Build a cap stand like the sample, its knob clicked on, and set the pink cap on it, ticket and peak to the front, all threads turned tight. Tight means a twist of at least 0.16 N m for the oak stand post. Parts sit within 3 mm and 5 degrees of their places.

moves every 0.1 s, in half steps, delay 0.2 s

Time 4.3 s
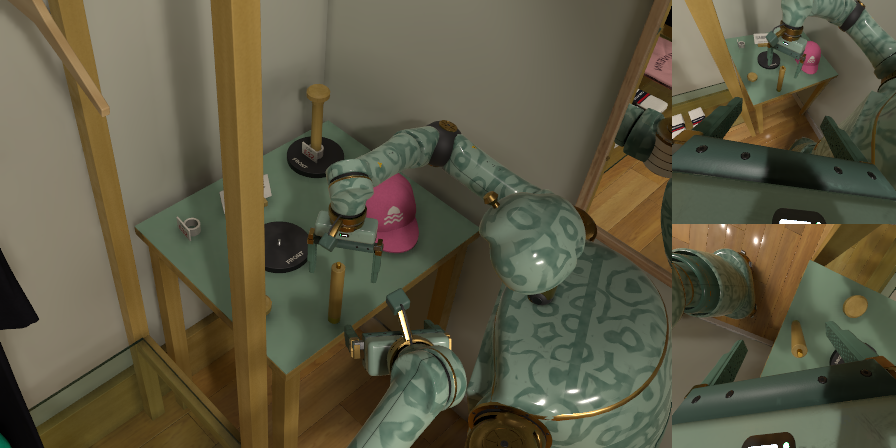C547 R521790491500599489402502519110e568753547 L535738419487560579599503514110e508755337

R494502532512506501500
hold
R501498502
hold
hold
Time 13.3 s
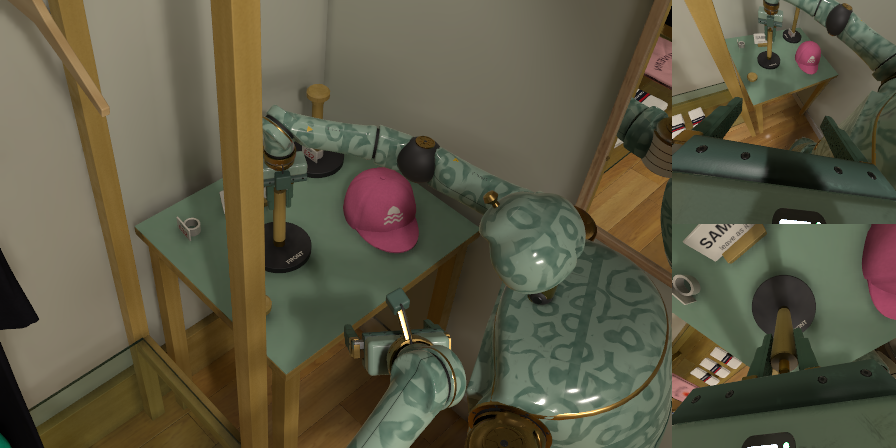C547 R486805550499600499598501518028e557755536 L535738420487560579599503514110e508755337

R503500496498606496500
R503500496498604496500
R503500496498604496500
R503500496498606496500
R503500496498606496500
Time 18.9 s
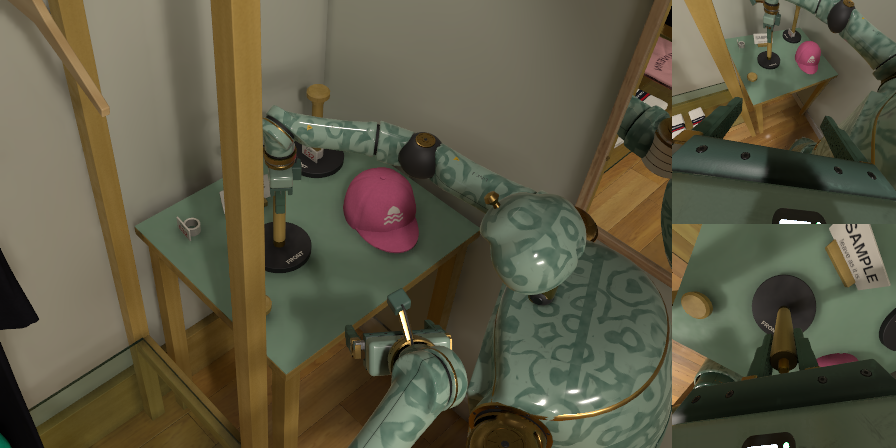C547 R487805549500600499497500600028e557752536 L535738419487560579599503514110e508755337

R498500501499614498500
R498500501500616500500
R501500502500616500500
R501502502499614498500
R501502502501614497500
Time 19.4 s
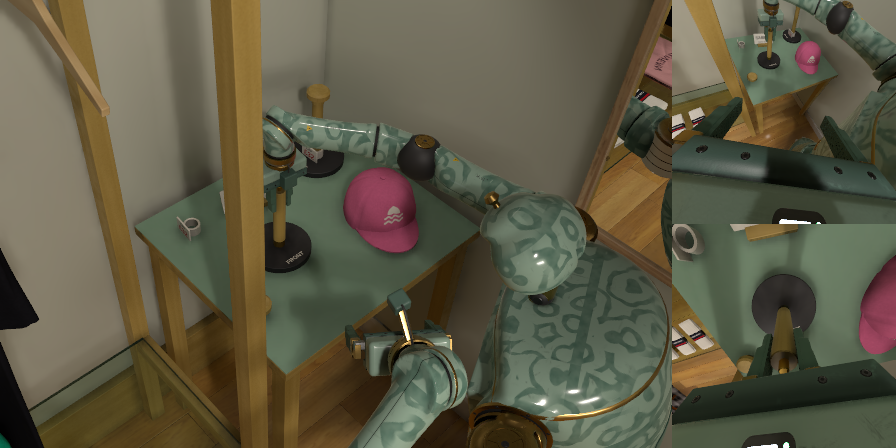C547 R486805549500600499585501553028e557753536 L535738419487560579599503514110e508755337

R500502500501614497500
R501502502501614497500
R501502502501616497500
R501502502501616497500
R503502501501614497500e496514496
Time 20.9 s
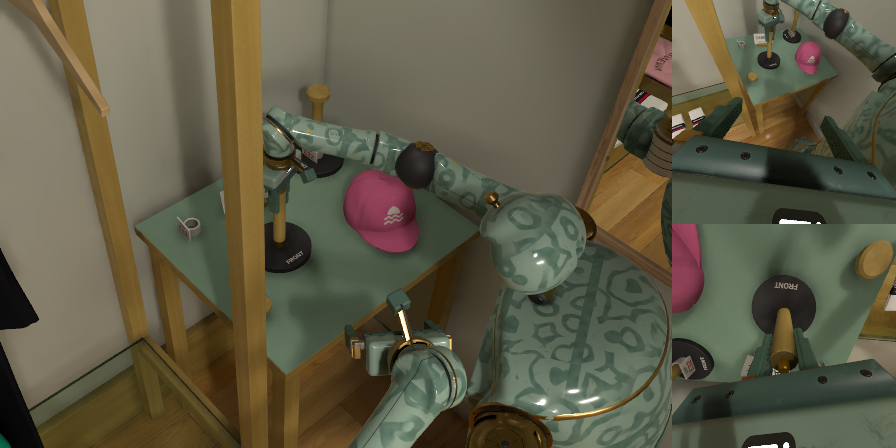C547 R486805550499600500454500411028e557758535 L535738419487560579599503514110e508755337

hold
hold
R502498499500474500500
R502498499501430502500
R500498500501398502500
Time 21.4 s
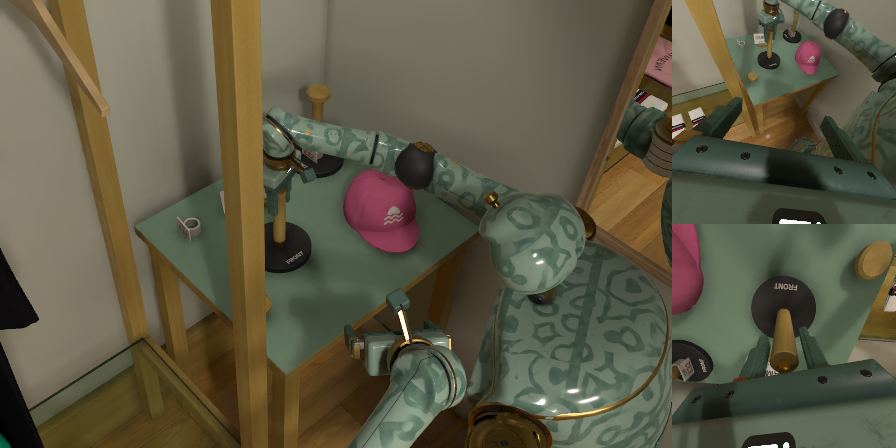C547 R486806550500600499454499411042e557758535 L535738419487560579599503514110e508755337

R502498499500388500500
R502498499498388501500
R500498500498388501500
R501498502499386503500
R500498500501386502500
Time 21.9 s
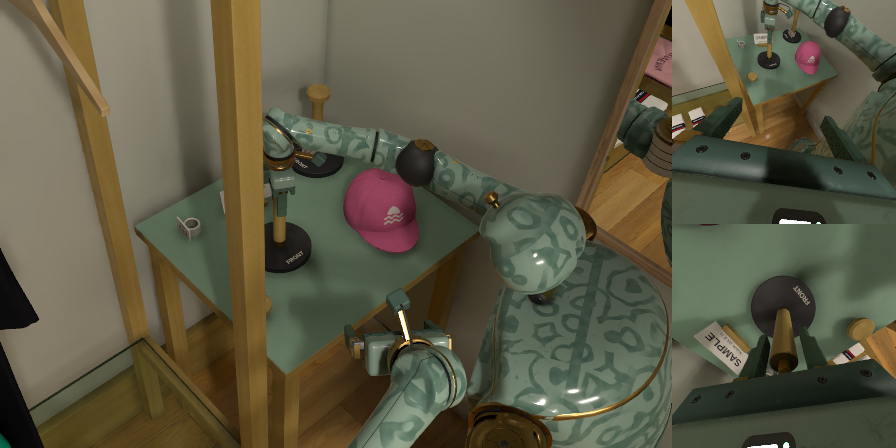C547 R486806549500600499536499407042e557756535 L535738419487560579599503514110e508755337

R502500499500388500500
R500498500500388500500
R500498500499386503500
R502498499499386503500
R503498501500388500500
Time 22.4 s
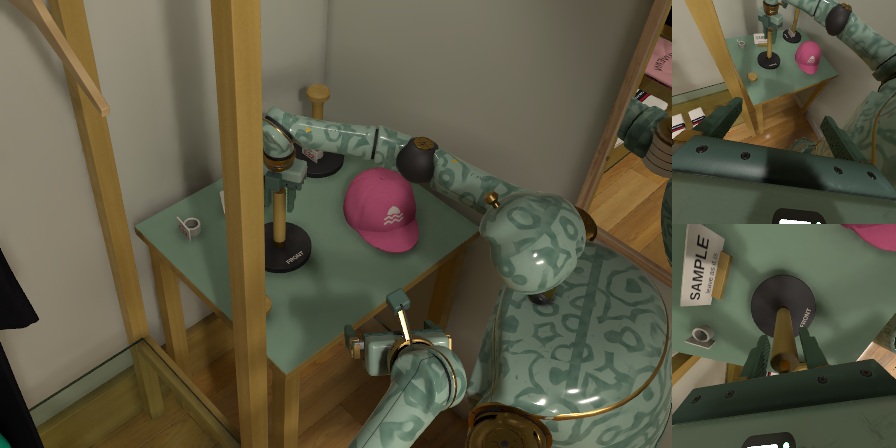C547 R486806549500600499599500484042e557754535 L535738419487560579599503514110e508755337

R501498502500388500500
R500498500498388501500
R500498500499386503500
R500498500499386503500
R502498499500386500500
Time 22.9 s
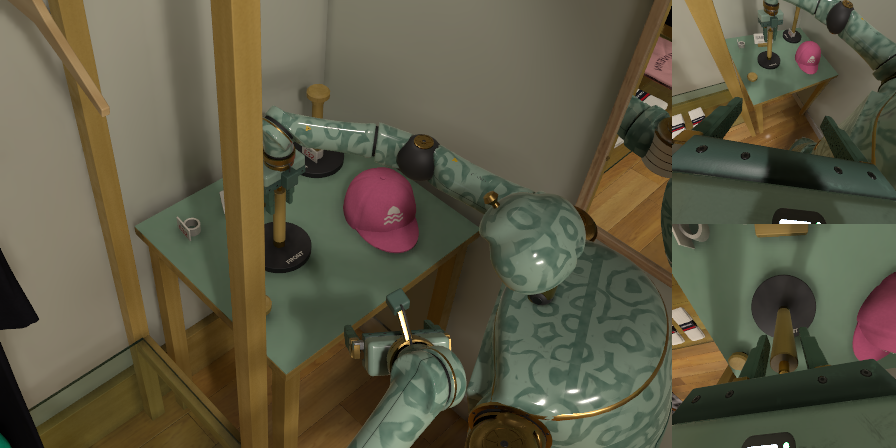C547 R486806550500600499563501577042e557752535 L535738419487560579599503514110e508755337

R502498499500388500500
R500498500500388500500
R500498500499386503500
R500498500499386503500
R502500499500386500500
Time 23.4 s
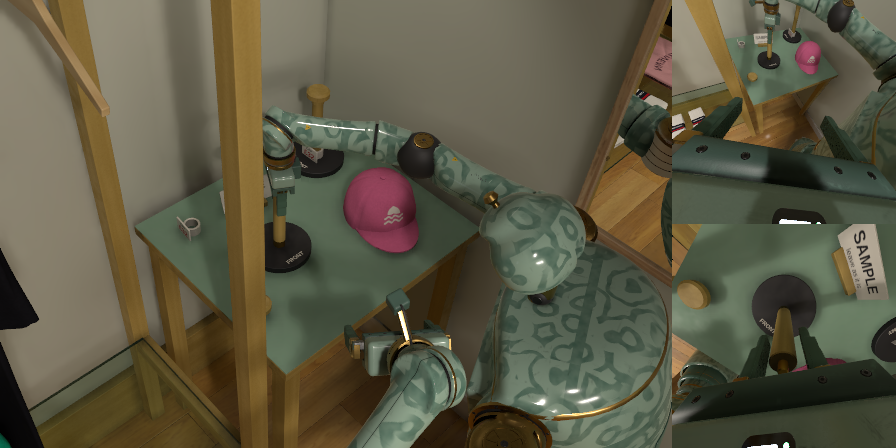C547 R486806550500600499465501594042e557751535 L535738419487560579599503514110e508755337

R502500499500386500500
R502498499500412500500
R501498502500456500500
hold
hold
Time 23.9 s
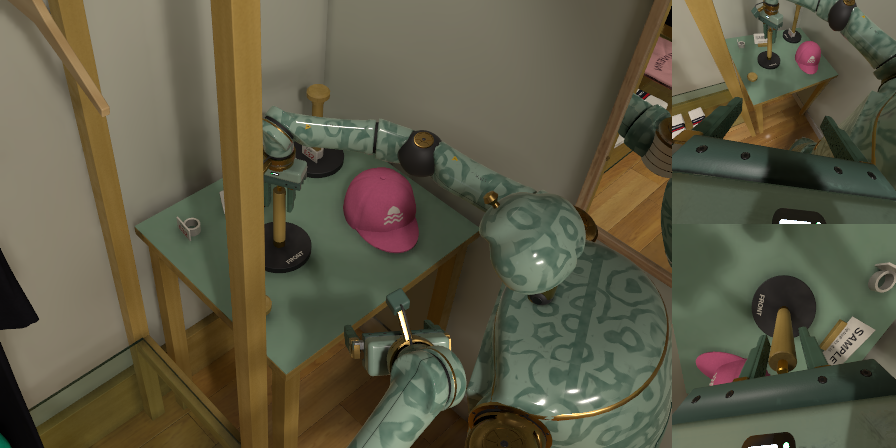C547 R486806549500600499403500523042e557750535 L535738419487560579599503514110e508755337

R501498497500502500480
hold
hold
hold
R500498500500524500500
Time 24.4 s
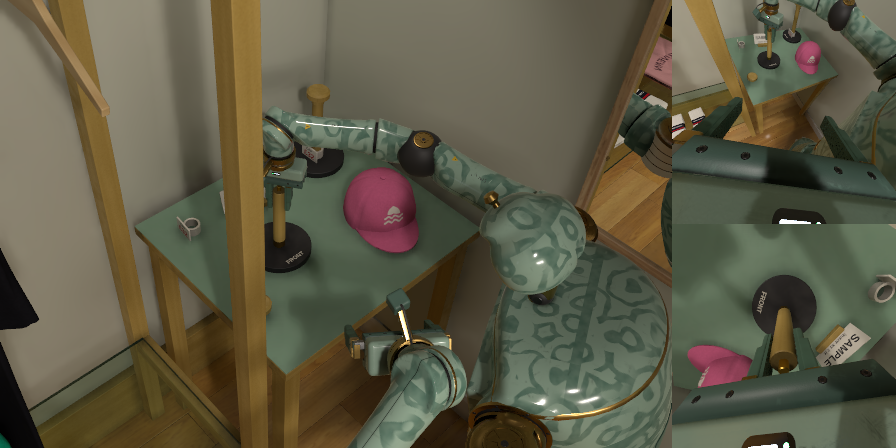C547 R487806549500600499402500518028e557750535 L535738419487560579599503514110e508755337

R500498500500568500500
R500498500500602500500e498512501
R500498500500614500500
R500498500500616500500
R500500500500614500500
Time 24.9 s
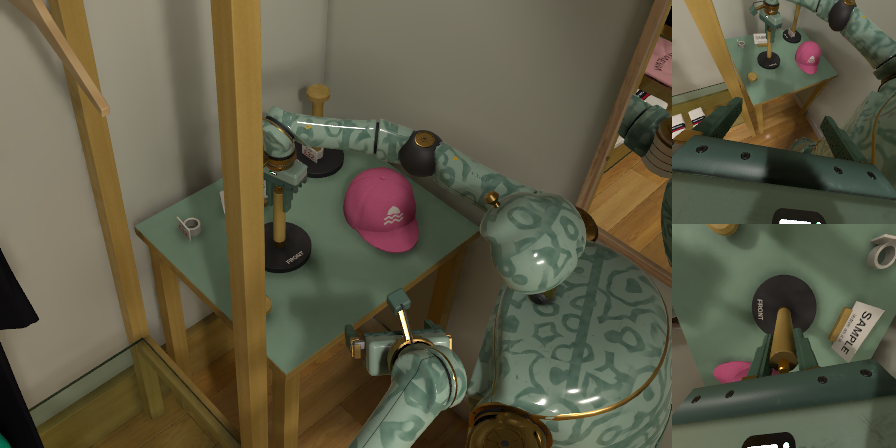C547 R487806549500600500418500557028e557751536 L535738420487560579599503514110e508755337

R500500500499614498500
R500500500499616498500
R500500500499616498500
R500500500499614498500
R500500500499614498500
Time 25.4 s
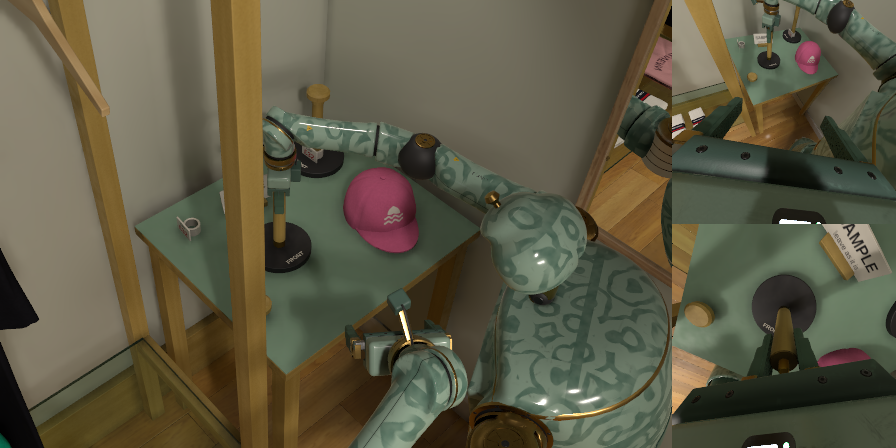C547 R487806549500600500508500600028e557752536 L535738419487560579599503514110e508755337

R500500500500616500500
R500500500500616500500
R501500502499614498500
R501500502499614498500
R500500500501614497500
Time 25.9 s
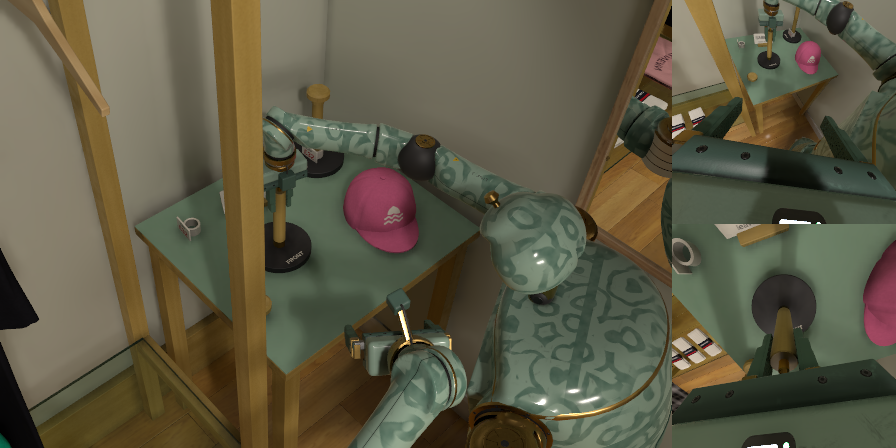C547 R486806549500600499590501543028e558753536 L535738419487560579599503514110e508755337

R501500502501614497500
R501500502501614497500
R501502502501614497500
R503502501501614497500
R503502501499614498500
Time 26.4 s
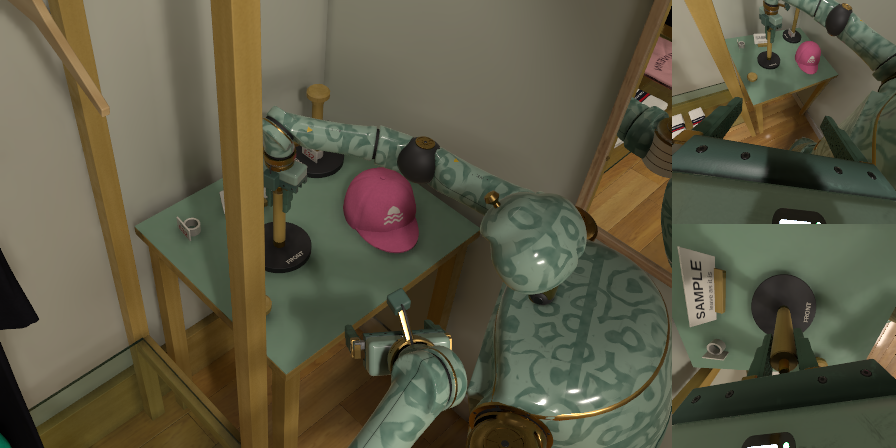C547 R486806549499600499583500444028e557755536 L535738419487560579599503514110e508755337

R502502499499614498500
R502502499499614498500e494514496
R502502499498614496500
R502502499499590498514
R502502499499544498500
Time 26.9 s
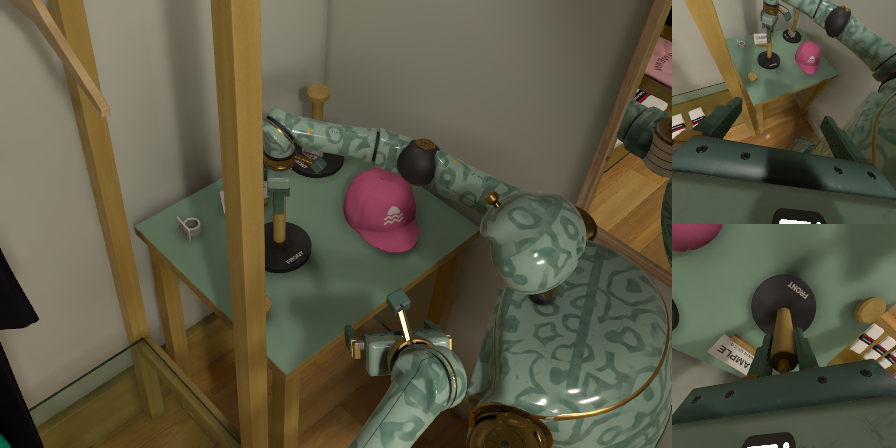C547 R486806550499600500493500400028e557757536 L535738419487560579599503514110e508755337

hold
R502498499498500501500
hold
hold
hold
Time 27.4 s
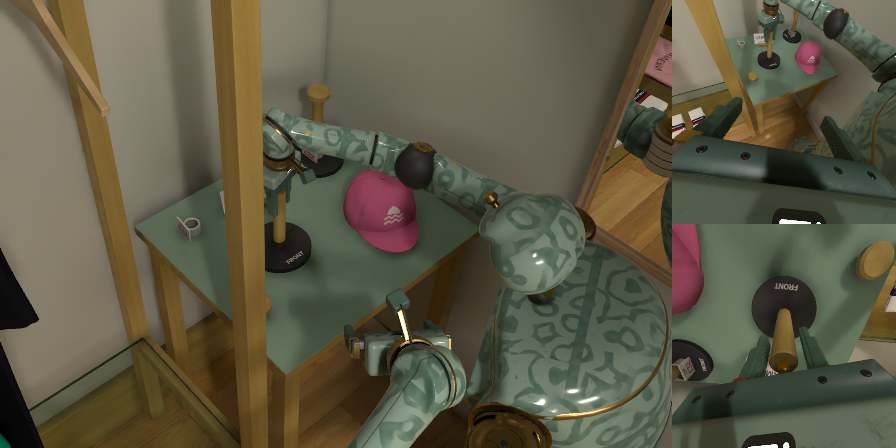C547 R486806550500600499454499411042e557758535 L535738419487560579599503514110e508755337

hold
R500498500500454500500
R500498500500408500500
R500498500501388502500
R502500499499386503500
R502498499498388501500
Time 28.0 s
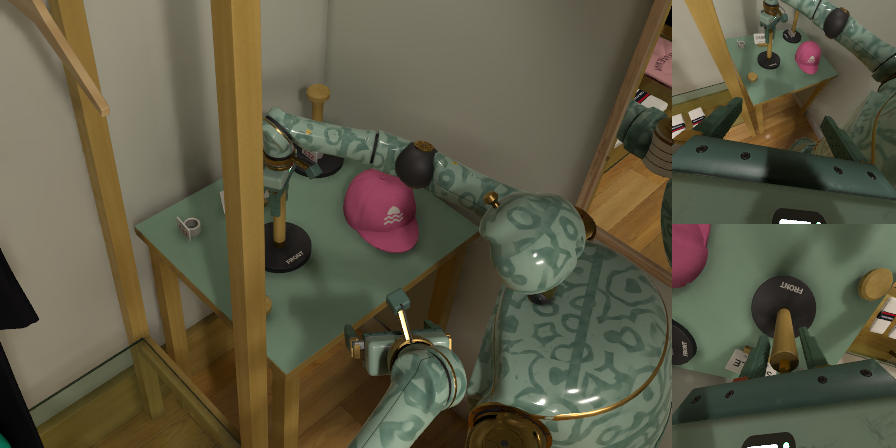C547 R486806550500600499485499401042e557757535 L535738420487560579599503514110e508755337

R501498502500388500500
R500498500501386502500
R502498499498386501500
R503498501498388501500
R500498500501388502500
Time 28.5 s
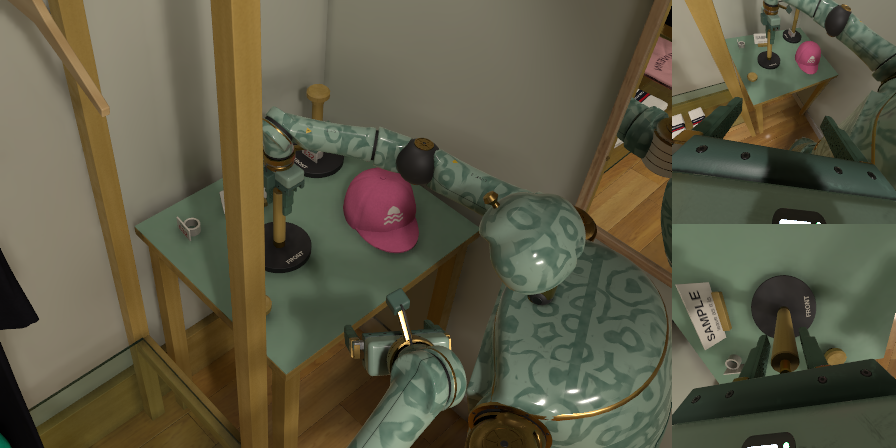C547 R486806549500600499578500438042e557755536 L535738419487560579599503514110e508755337

R500498500501386502500
R500498500500386500500
R500498500498388501500
R500498500498388501500
R503498501499386503500
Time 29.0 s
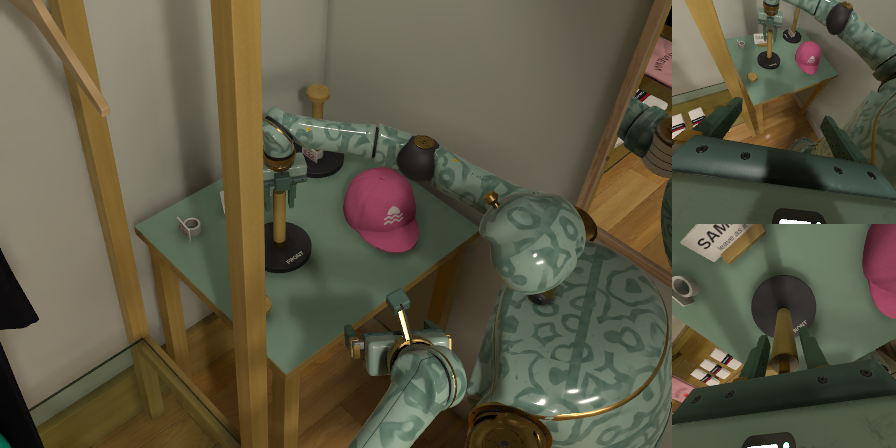C547 R486806550500600499593500536042e557753535 L535738420487560579599503514110e508755337

R502498499501386502500
R502498499501388502500
R500498500500388500500
R500498500498386501500
R500498500498386501500
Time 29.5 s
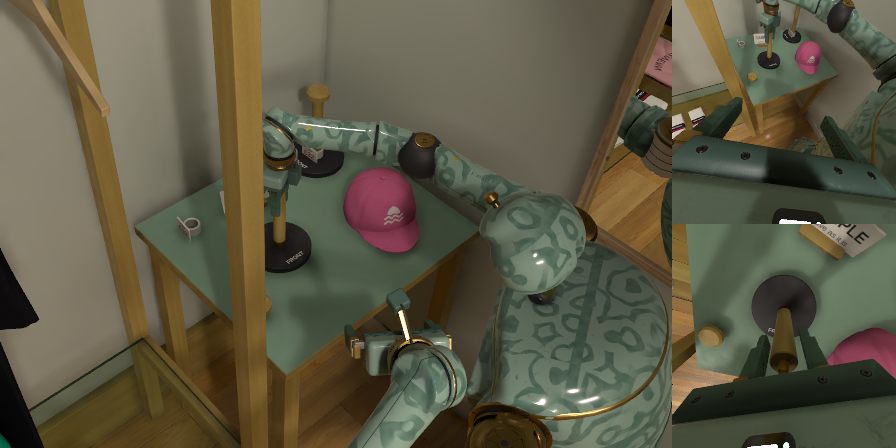C547 R486806549500600500516500599042e557752536 L535738420487560579599503514110e508755337

R502498499500388500500
R502498499500388500500
R500500500498386501500
R500500500498394501500
R500498500501432502500
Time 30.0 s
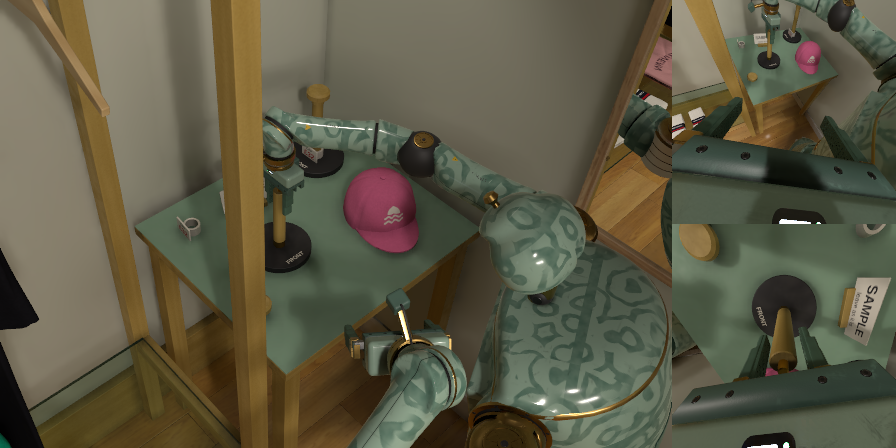C547 R486806549500600499423501564042e557750535 L535738419487560579599503514110e508755337

R502498499
R502498499500496500500
R502498499500500500480
hold
hold
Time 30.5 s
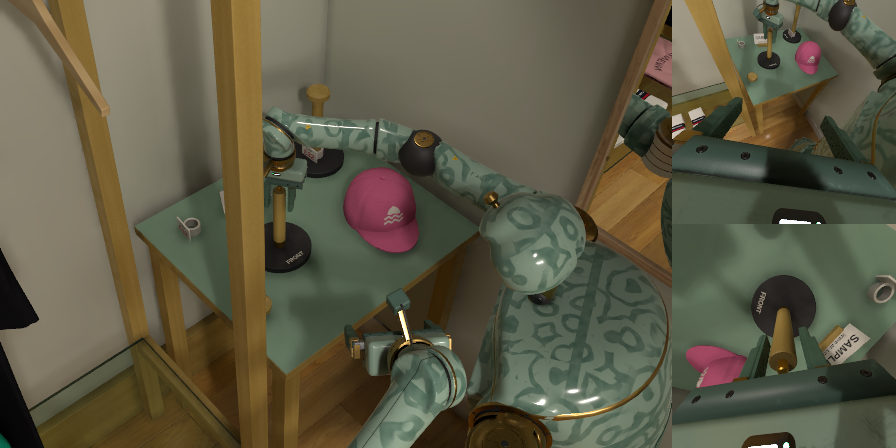C547 R486806549500600499402500518042e557750535 L535738420487560579599503514110e508755337

hold
R501498502500508500500
R501498502500548500500
R501498502499590498500e496510496
R500498500499610498500
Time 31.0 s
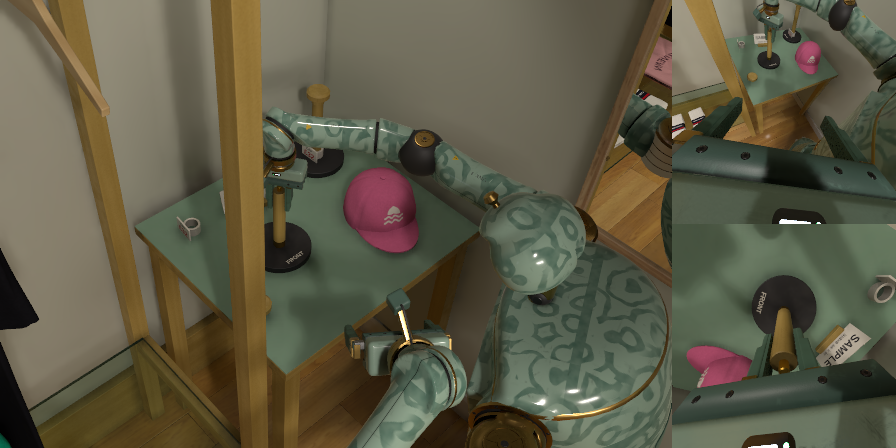C547 R486806549500600499402500520028e558750536 L535738419487560579599503514110e508755337

R500500500500614500500
R501500502499614498500
R501500502499614498500
R501500502499614498500
R501500502499614498500
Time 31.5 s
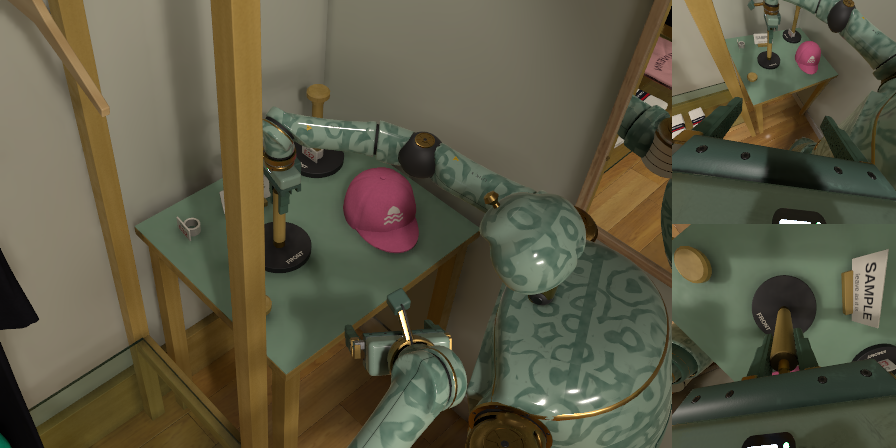C547 R486806549500600499457500590028e557752536 L535738419487560579599503514110e508755337

R500500500499616498500
R500500500499616498500
R500500500499614498500
R500500500499614498500
R500500500499614498500
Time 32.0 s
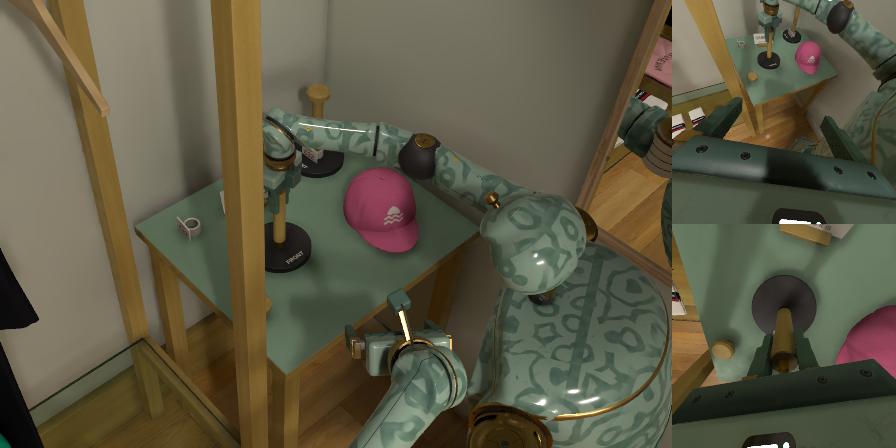C547 R486806549500600500557501582028e557753536 L535738419487560579599503514110e508755337

R500500500499614498500
R500500500499614498500
R500500500499614498500e499514498
R500500500499614498500
R500502500499616498500
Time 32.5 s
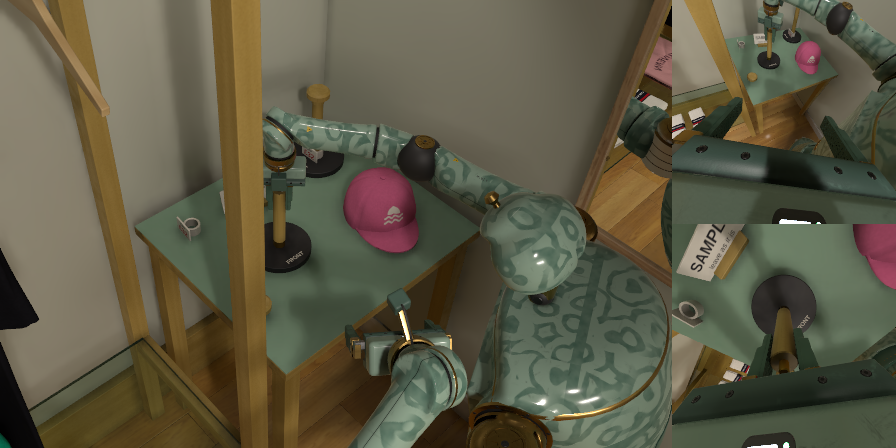C547 R486806549499600499600501493028e557754536 L535738419487560579599503514110e508755337

R502502499499616498500
R502502499499614498500
R502502499499614498500
R502502499499614498500
R502502499498614496500
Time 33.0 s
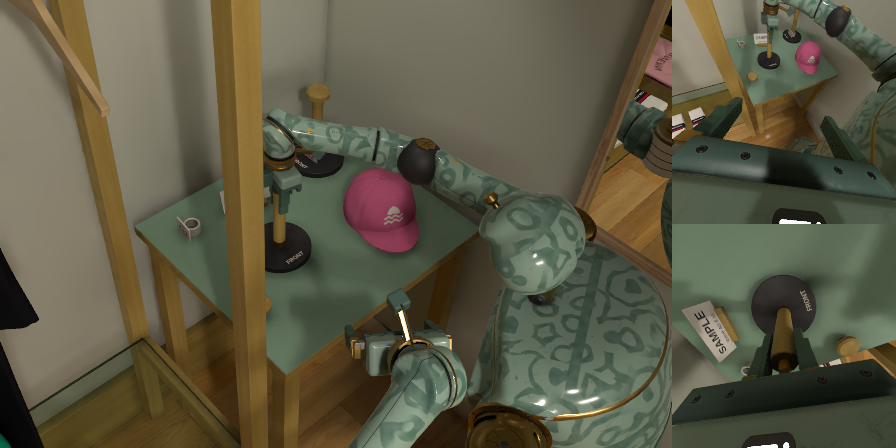C547 R486806549499600500544500410028e558756537 L535738419487560579599503514110e508755337

R502502499498606496514
R502502499499568498500
hold
hold
hold
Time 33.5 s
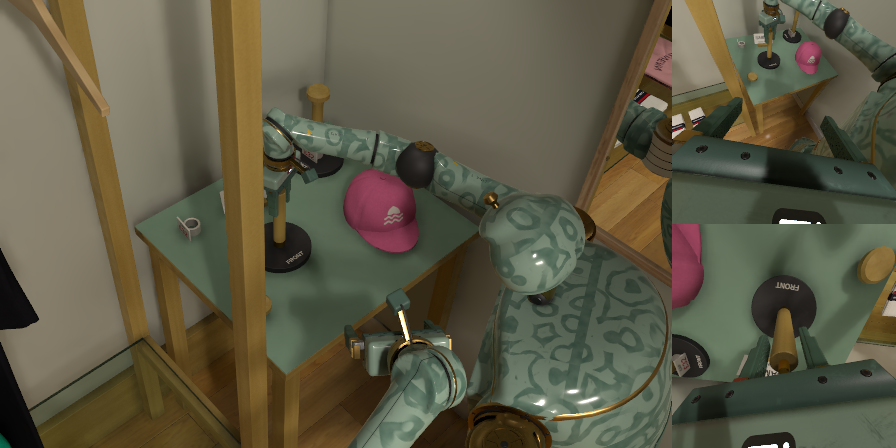C547 R486806550500600500456500410042e557758536 L535738419487560579599503514110e508755338

hold
R500498500500456500500
R500498500498412501500
R500498500498394501500
R502500499500394500500
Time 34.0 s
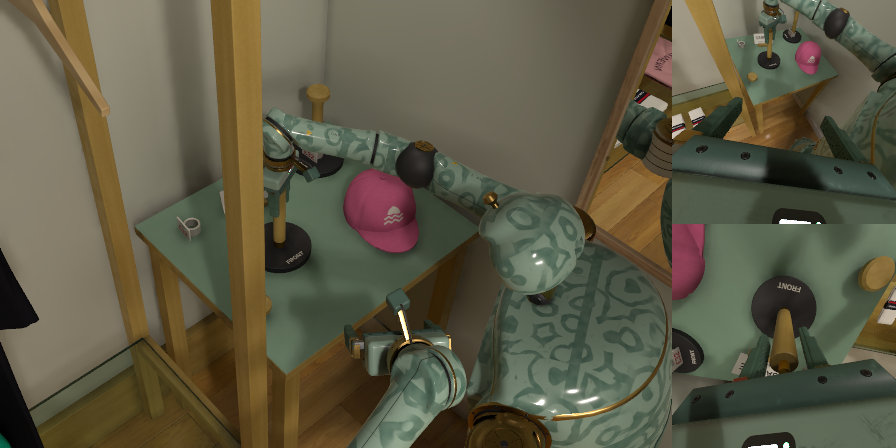C547 R486806550500600499475499403042e557758536 L535738420487560579599503514110e508755338

R502498499501394502500
R500498500499392503500
R501498502498392501500
R500498500500394500500
R500498500501394502500
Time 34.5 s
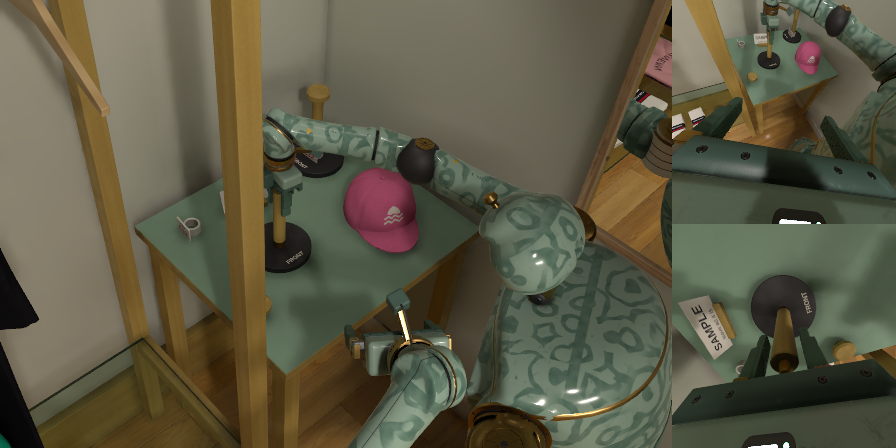C547 R486806549500600499567499425042e557756536 L535738420487560579599503514110e508755338

R502498499499392503500
R503498501498392501500
R500498500500392500500
R499498498500392500500
R502498499501394502500
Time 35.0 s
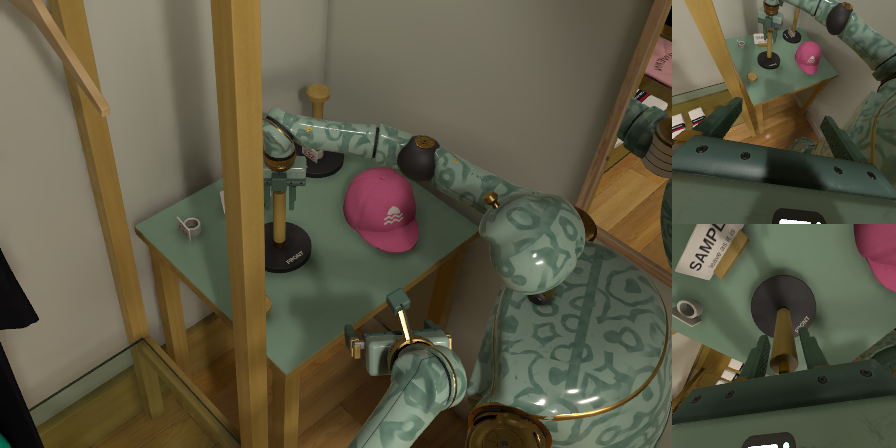C547 R486806550500600499599500515042e557754536 L535738420487560579599503514110e508755338

R503498501499394503500
R501498502498392501500
R500498500500392500500
R499498498500392500500
R502498499498392501500
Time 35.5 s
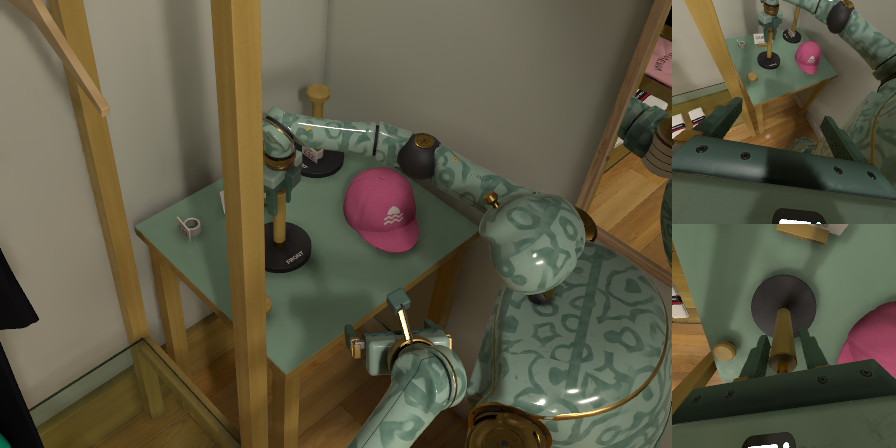C547 R486806550500600499542501591042e557752536 L535738420487560579599503514110e508755338

R501498502499394503500
R500498500499392503500
R502500499500392500500
R502500499500394500500
R500498500500394500500
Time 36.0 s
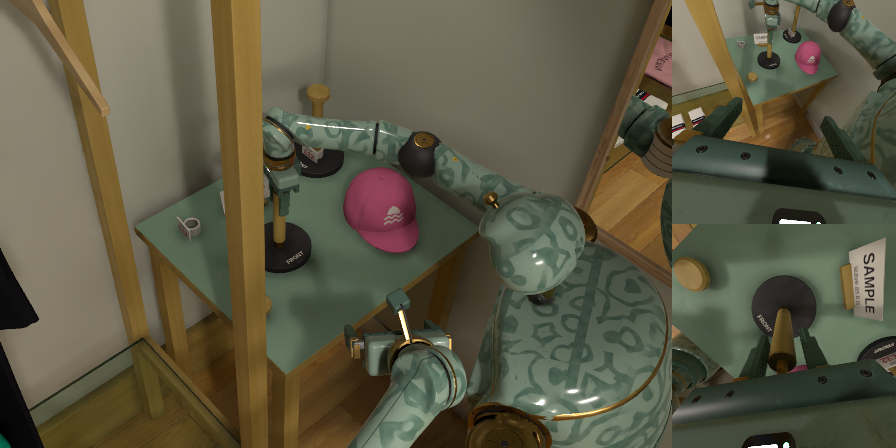C547 R486806549500600499447501585042e557751536 L535738420487560579599503514110e508755338

R500498500498392501500
R502498499498392501500
R502498499501392502500
R500498500501400502500
R500498500500436500500
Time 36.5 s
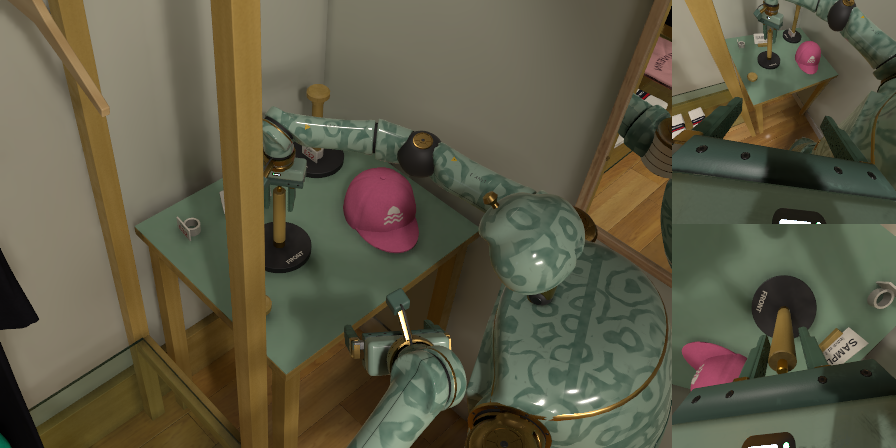C547 R486806549500600499400500503042e557750535 L535738419487560579599503514110e508755338

hold
hold
R502500499500500500480
hold
hold
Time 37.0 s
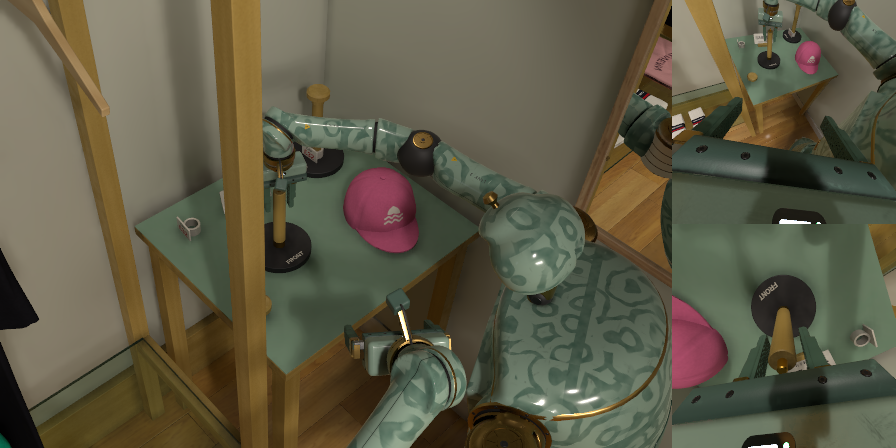C547 R486806549500600499406500465042e557749535 L535738420487560579599503514110e508755338

R500498500
R500498500500508500500
R500498500500546500500
R500498500500580500500e501510502
R500498500500562500500
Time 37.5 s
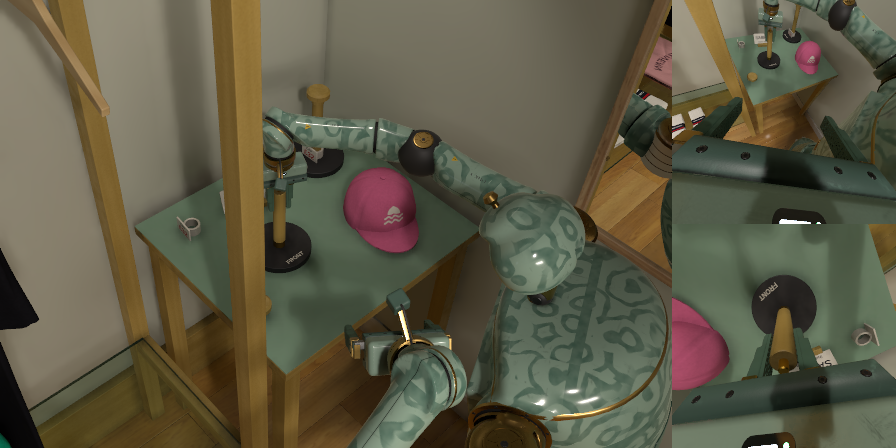C547 R486806550500600499404500470028e557750535 L535738420487560579599503514110e508755338

R500498500500526500500
hold
hold
R500500500500546500500
R500500500500592500500
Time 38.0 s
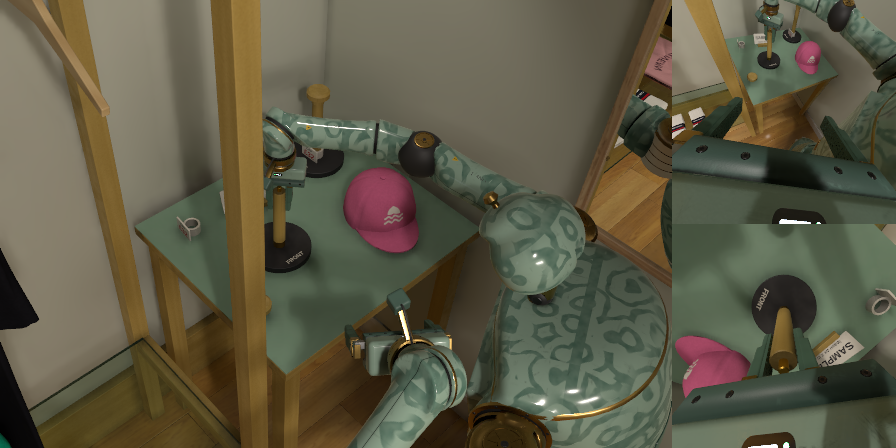C547 R486806550500600499400500505028e557751536 L535738420487560579599503514110e508755338

R500500500500610500500
R500500500500612500500
R500500500499612498500
R500500500499612498500
R498500501499612498500
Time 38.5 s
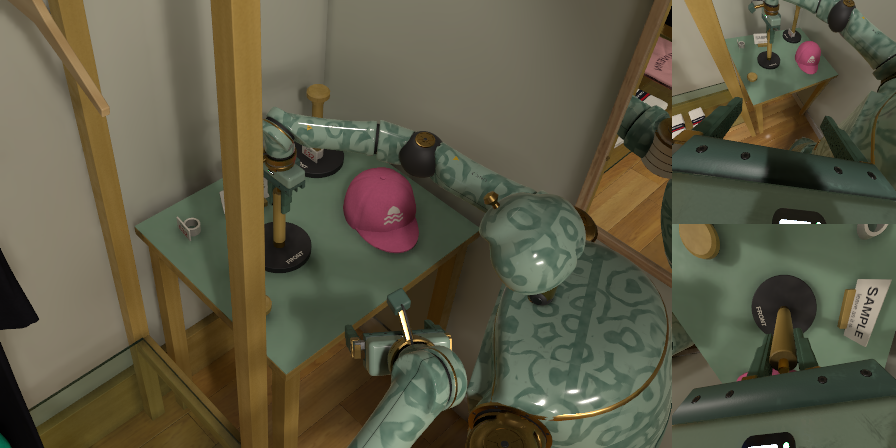C547 R487806549499600499436500577028e558751536 L535738419487560579599503514110e508755338

R498500501499612498500
R500502500499614498500
R500502500499614498500
R498502501499612498500
R499502503499612498500
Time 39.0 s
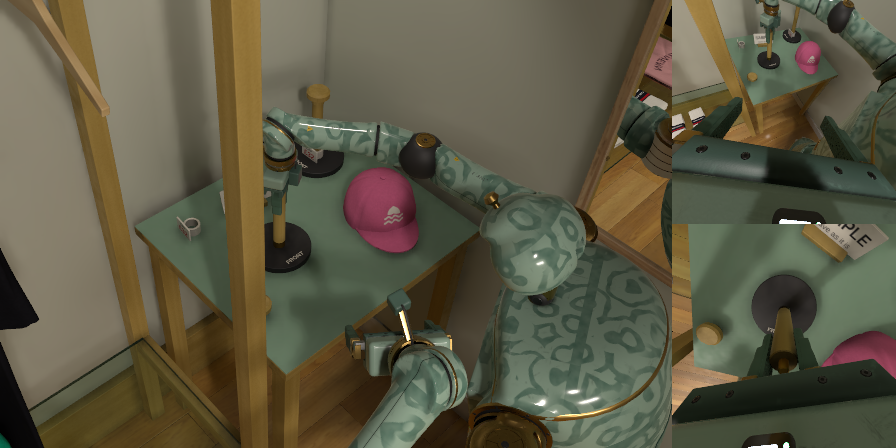C547 R487806549499600499533501594028e558752536 L535738419487560579599503514110e508755337

R499502503499612498500
R499502503499614498500
R501502502499614498500
R501502502499614498500
R501502502499612498500
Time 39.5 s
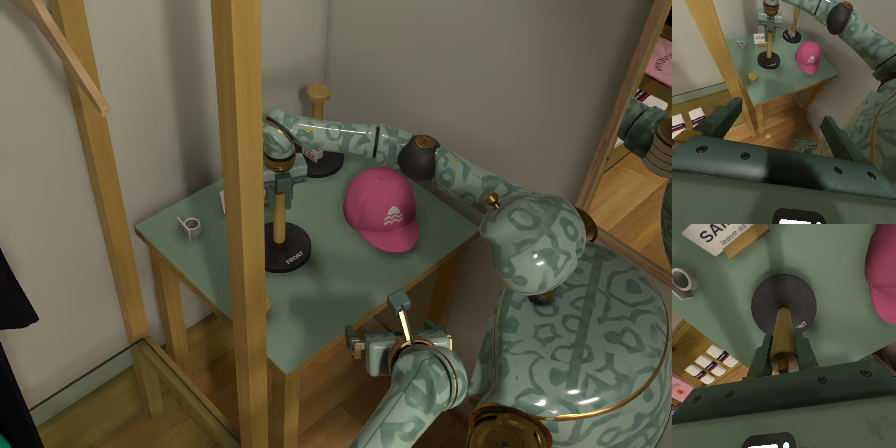C547 R486806549500600499598501521028e557753536 L535738419487560579599503514110e508755337

R501504502499612498500e497514495
R501504502501614497500
R501504502499614498500
R503504501499612498500
R503504501499610498500
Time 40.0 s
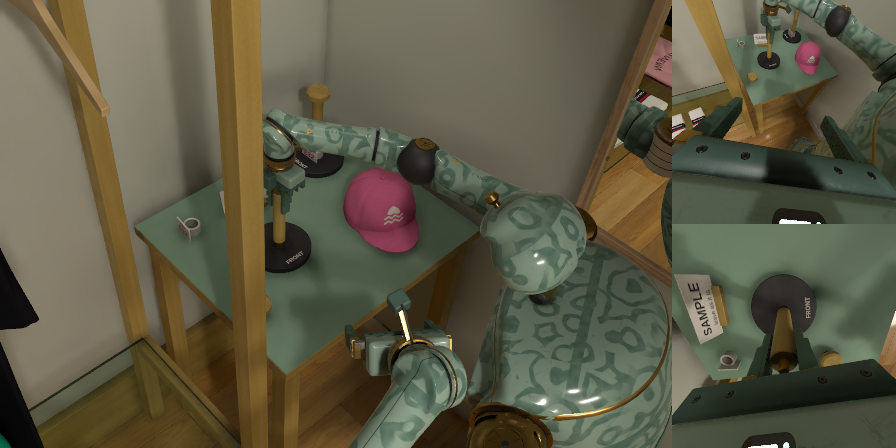C547 R486806549499600500569500427028e557756536 L535738419487560579599503514110e508755337

R503504501499596498500
R503504501499580498500
R503504501499562498500
R503504501499546498500
R502504499497526499500
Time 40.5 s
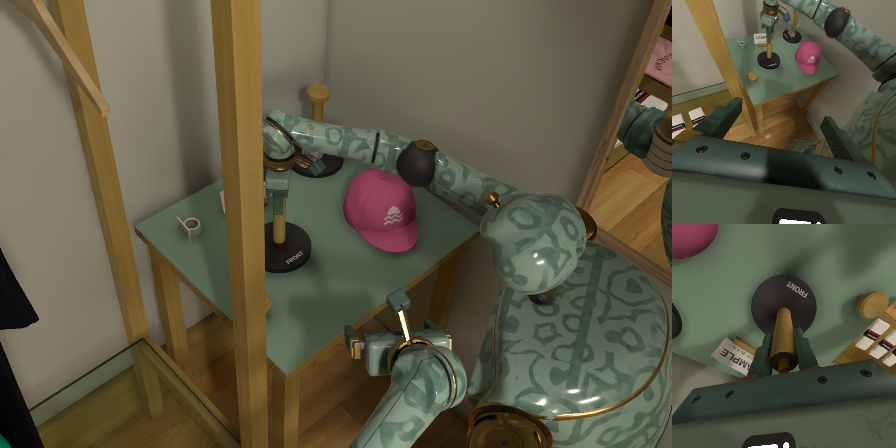C547 R486806549499600500492500400028e557757536 L535738419487560579599503514110e508755337

R502504499497514499490
hold
hold
R502504499499506498500
hold
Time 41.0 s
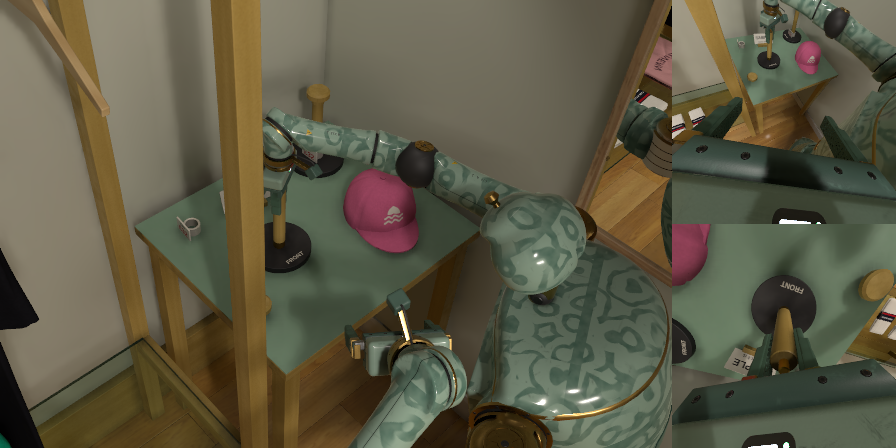C547 R486806549500600500476500403028e557757535 L535738419487560579599503514110e508755337

hold
R500500500500500500500
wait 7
R500500500500500500522
hold
hold
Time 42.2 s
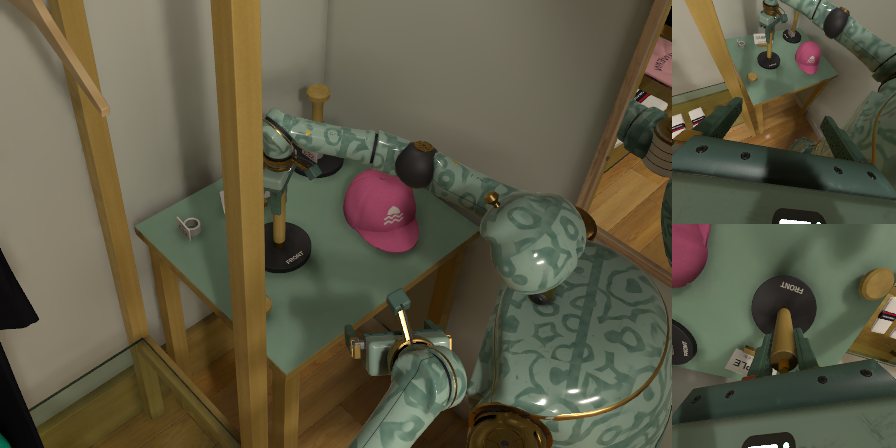C547 R486806549500600500475500403028e556757535 L535738419487560579599503514110e508755337

R502498499
R502498499500500500504
R502488499500502500500
R502474499498502501508
R503454501
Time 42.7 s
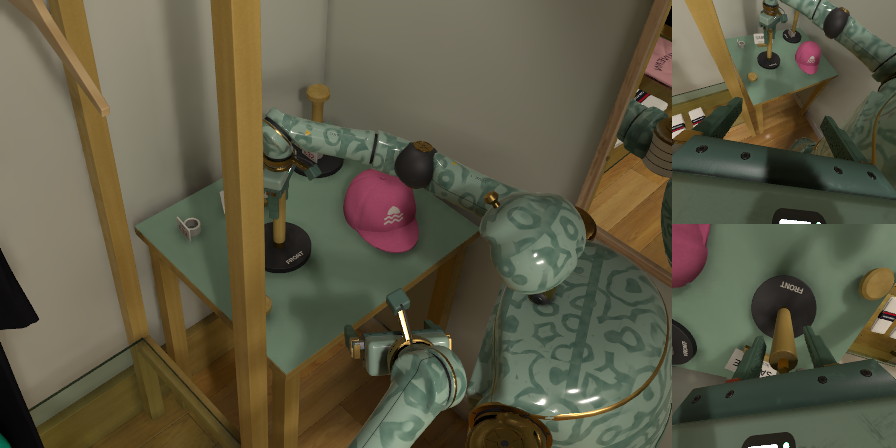C547 R486806549500600500475500403054e556757535 L535738419487560579599503514110e508755337

R503436501500502500505
R502432499
R501440497500500500500
R502460499
R500482500
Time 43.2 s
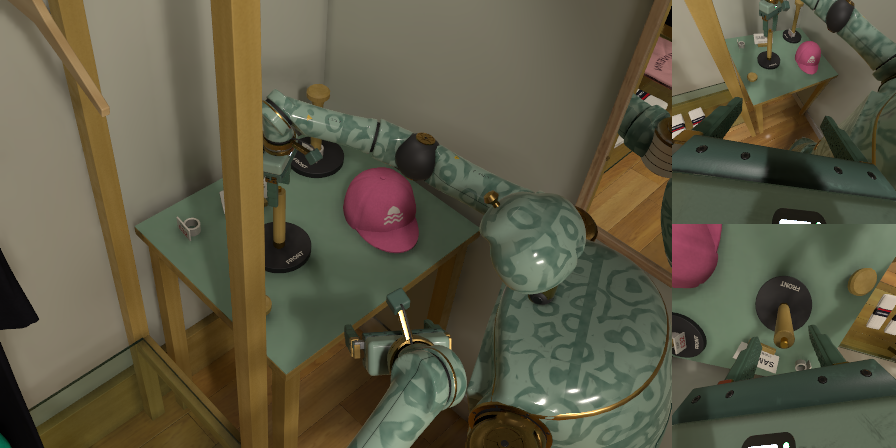C547 R486794550500600499473499404067e556750533 L535738419487560579599503514110e508755337

hold
hold
hold
hold
B501502499
B503506495
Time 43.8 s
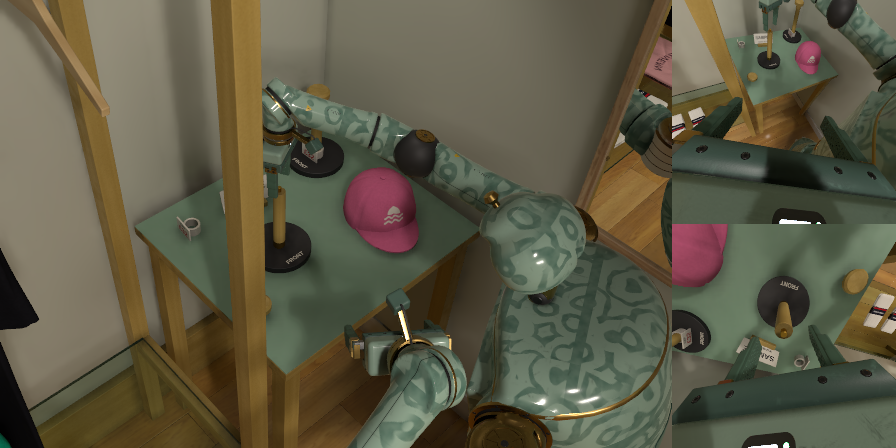C547 R486789550500600499474499404067e555746531 L535738420487560579599503514110e508755337

B506511490
B510517485
B513523481
B516527477
B518531474
